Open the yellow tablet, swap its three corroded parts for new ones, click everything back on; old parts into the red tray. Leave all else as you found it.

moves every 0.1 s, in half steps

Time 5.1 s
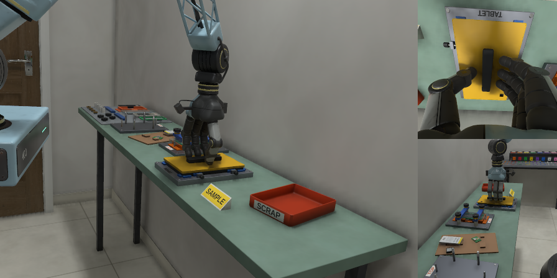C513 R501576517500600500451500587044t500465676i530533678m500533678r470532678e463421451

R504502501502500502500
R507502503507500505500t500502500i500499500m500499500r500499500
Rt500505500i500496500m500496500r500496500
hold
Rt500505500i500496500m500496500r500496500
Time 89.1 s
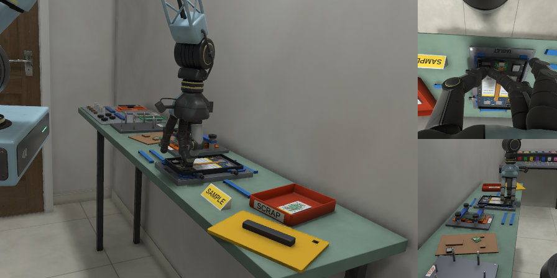C513 R491573500500600500451500587000t500487676i530595676m500510679r470594676e453412441

R542490485500498500500
R570492472500496500500
R590498464500494500500e539524463
R604500461500494500500e546530459
R608502458500494498500e547532463
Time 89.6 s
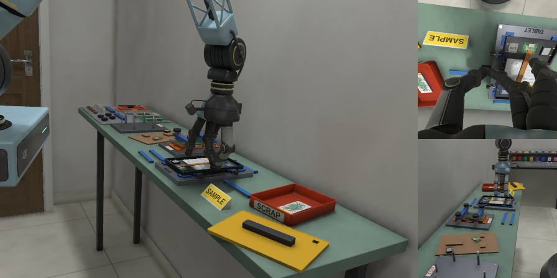C513 R512572492499600500447500585000t500487676i530595676m500509679r470594676e461417433

R606502458500494498500
R604502459500494498500
R606502458500494498500
R604502459500494498500
R604502461500494500500
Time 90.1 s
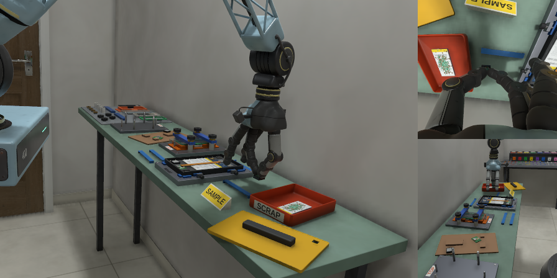C513 R540572481500600500442500582000t500487676i530595676m500509679r470594676e473427425

R604502461500492500500
R604504459500494498500
R598504462500494498500
R579502470500496498500
R555502480500496498500
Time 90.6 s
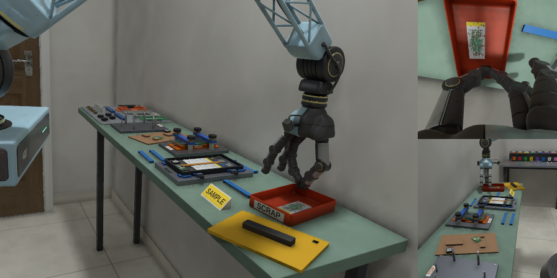C513 R565573471499600500438499579000t500487676i530595676m500509679r470594676e485439419

R526500490
hold
hold
hold
hold
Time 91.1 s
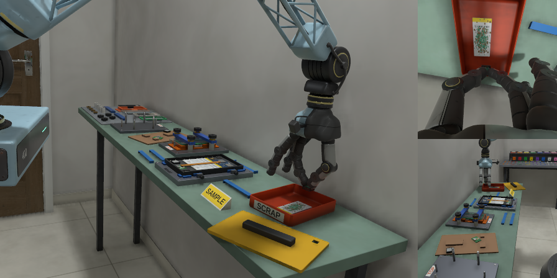C513 R567573470500600500437500578000t500487676i530595676m500509679r470594676e486441418

R502512502
R505524503
R505532503
R502530500
R498526498
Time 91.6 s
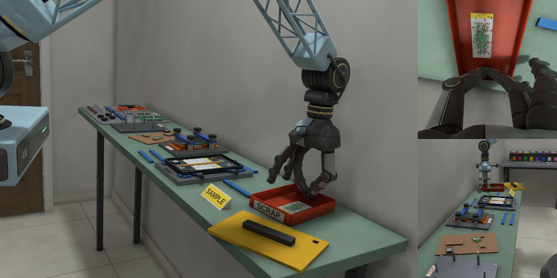C513 R567579471500600500437500578000t500487676i530595676m500509679r470594676e488444419

R498520500t500526485m500461474r500501500
Rt500519490i500507497m500470482r500508496
Rt500506496i500520489m500490493r500517491
Rt500496500i500522486m500504499r500522487
Rt500495500i500521485m500506500r500517489
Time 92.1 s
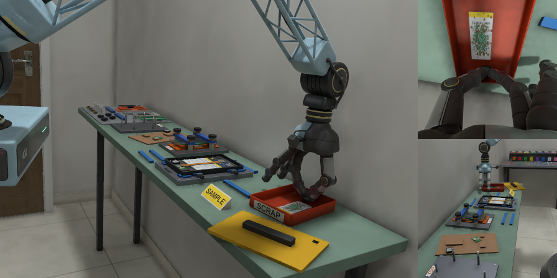C513 R567581471500600500437500578000t500486675i530612667m500510677r470610668e489445419

Rt500495500m500507501r500513490
Rt500497500m500504501r500509493
hold
hold
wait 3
R500482500
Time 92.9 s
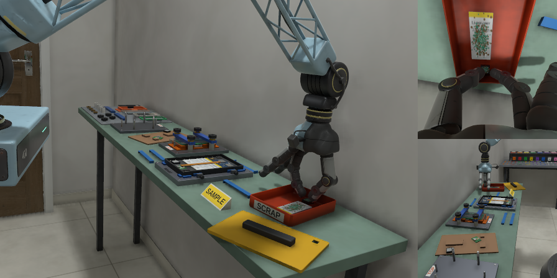C513 R567581471500600500437500578010t500482676i530625657m500516678r470625657e489445420

R498464502
R486460519500494500500
R473472543500486500500
R456480569500478500500
R443486586500472500500
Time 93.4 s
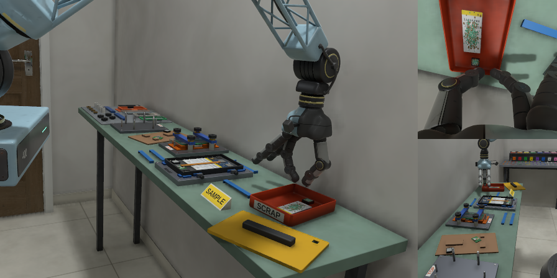C513 R562573479500600500430500572010t500482676i530625657m500516678r470625657e485440422

R437488596500468500500
R437488598500468500500
R437488596500468500500
R437490596500468502500e496498536
R437490596500470502500e498502535
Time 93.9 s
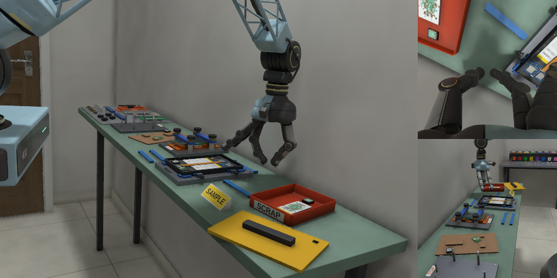C513 R547571502500600500414501551010t500482676i530625657m500516678r470625657e483437433

R439488593500470500500
R437488596500468500500
R437488596500468500500
R437490596500470502500
R437488596500470502500
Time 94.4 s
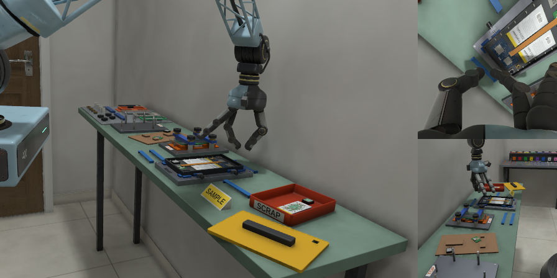C513 R529567530500600499402500521010t500482676i530625657m500516678r470625657e481437446

R437490596502468500500
R437490596502468500500
R437492594500470500500
R437496596500470500500
R437498598500468500500
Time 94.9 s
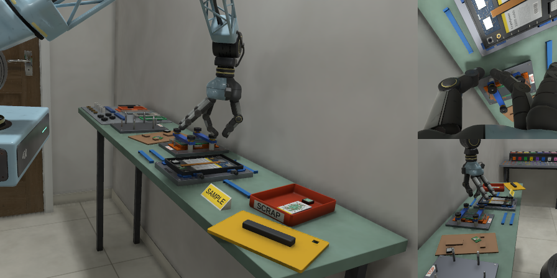C513 R513565556500600500400500493010t500482676i530625657m500516678r470625657e480441461

R437498596500468500500e501530559
R437500596502468502500e499532560
R437500594502468502500e492532565
R435500594500468500500e486534569
R435500596500470500500
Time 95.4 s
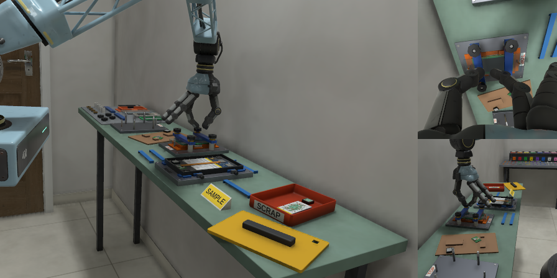C513 R496565582500600499407500463010t500482676i530625657m500516678r470625657e478450478

R437502596502470500500
R439500595502468500500
R437502594502468500500
R435506596502470500500
R437514596502470498500
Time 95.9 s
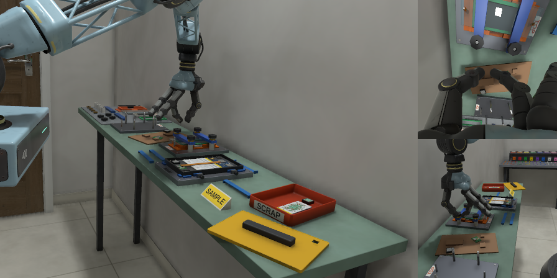C513 R481565605499600500420499441010t500482676i530625657m500516678r470625657e471461499

R439522593500470498500
R438528591500470500500
R441526587502470500500e458564571
R453520568504476499500
R469514546502484500500
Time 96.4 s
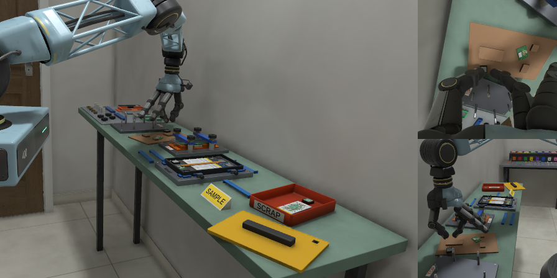C513 R466571629500600499439499421010t500482676i530625657m500516678r470625657e460477519

R485506524
R496502509502498500500
hold
hold
hold
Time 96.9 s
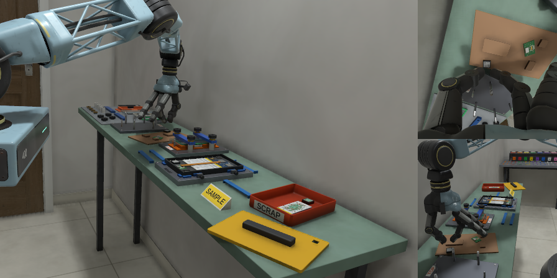C513 R463573634500600500443500418010t500482676i530625657m500516678r470625657e458479522

hold
hold
R500514498
R499530496500498500500
R499534496
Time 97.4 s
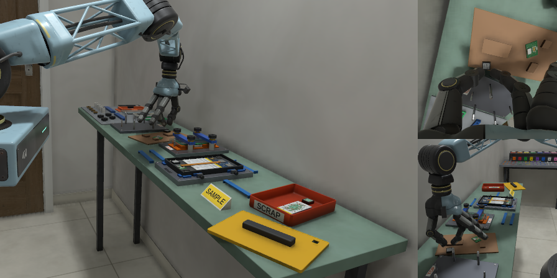C513 R463576634500600500443500418010t500482676i530625657m500516678r470625657e458480522

R500526498
R500520498
R500516500
R500510500
hold
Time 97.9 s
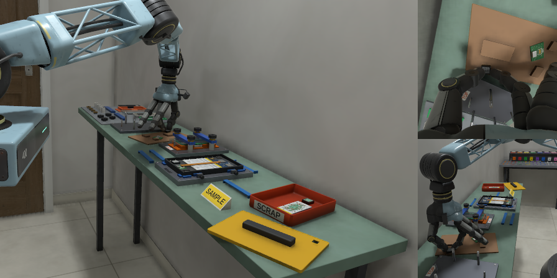C513 R463581633500600500444500417010t500482676i530625657m500516678r470625657e459483522

hold
Rt500501500m500498500
Rt500504500m500495500
hold
Rt500504500m500495500
Rt500504500m500495500
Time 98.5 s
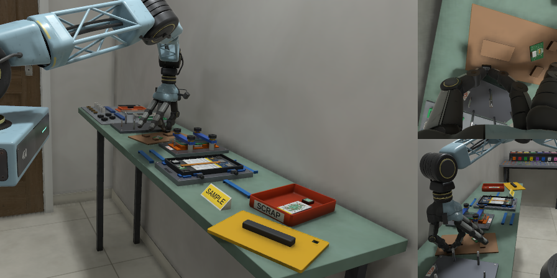C513 R463581633500600500444500417001t500486676i530625657m500511678r470625657e459483522

Rt500504500m500495500
Rt500504500
Rt500503498m500494497r500499501
Rt500510495i500496503m500483491r500496503
Rt500517491i500493506m500473485r500492506
Rt500518491i500493506m500471484r500493506
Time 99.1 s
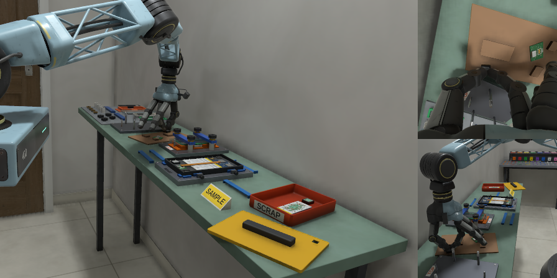C513 R463581633500600500444500417000t500487676i530620661m500509678r470619662e459483522

Ri500492506r500492506
Ri500492506r500492506
Ri500492506r500492506
Ri500492505r500492505
R502494500i500493504r500492505
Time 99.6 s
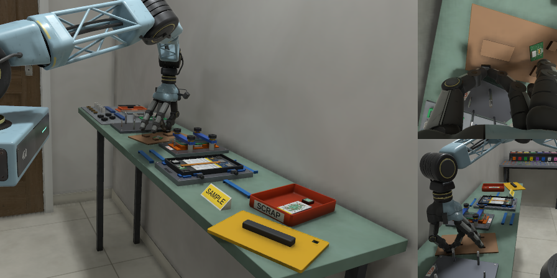C513 R463581633500600500444500417000t500487676i530607670m500509678r470607670e459483522

R502486500
R500476500i500494503r500494503
R498472498i500494503
R500482500i500494503r500495502
Ri500495502r500495502
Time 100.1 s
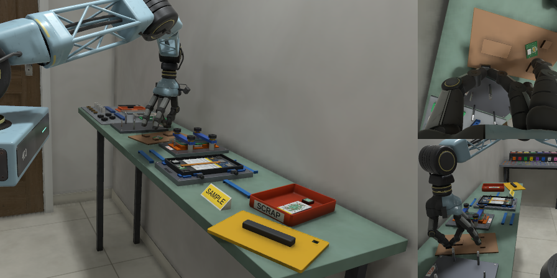C513 R463576633500600500444500417000t500487676i530599674m500509678r470599675e458480522

R500500500i500495502r500495502
hold
R500498498
hold
R501500496
R504494479500508500500
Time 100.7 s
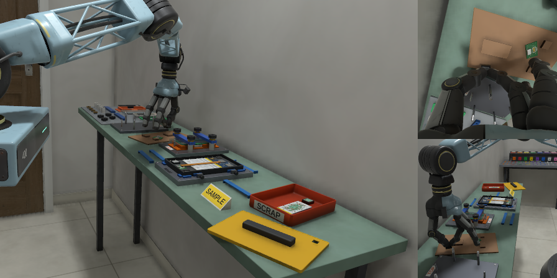C513 R463576633500600500444500417000t500487676i530595676m500509678r470595676e459480521

R509486459500518500500
R516476435500528500500e535444445
R519470420500534500500e538432432
R520468414500538500500e533428427
R520468412500540500500
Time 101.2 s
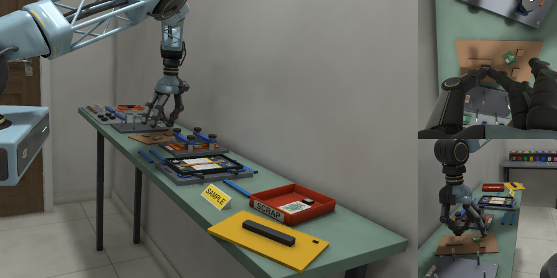C513 R466571616501600501424501435000t500487676i530595676m500509678r470595676e466465507

R520470412498538502500
R520470412498538502500
R517474418498536502500
R516478425498534500500
R517486427498532500500
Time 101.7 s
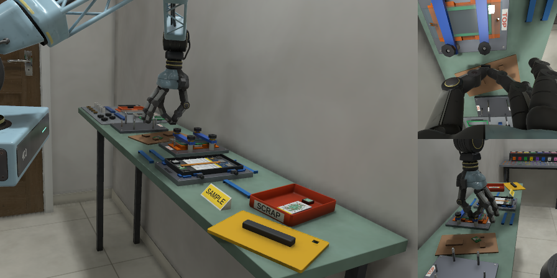C513 R470564596500600501408501461000t500487676i530595676m500509678r470595676e469447489

R519494426498532500500
R516498425498532502500
R516498425498534502500
R518498422500534500500
R519498420500534500500e494462446
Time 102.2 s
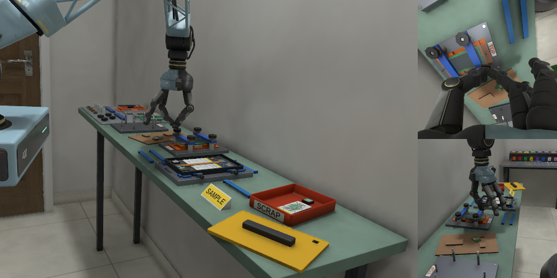C513 R475563576500600500400500491000t500487676i530595676m500509678r470595676e467435475

R517500417498532500500
R518502416498532500500
R517504420500534500500
R518508422500538502500
R519512420498538502500
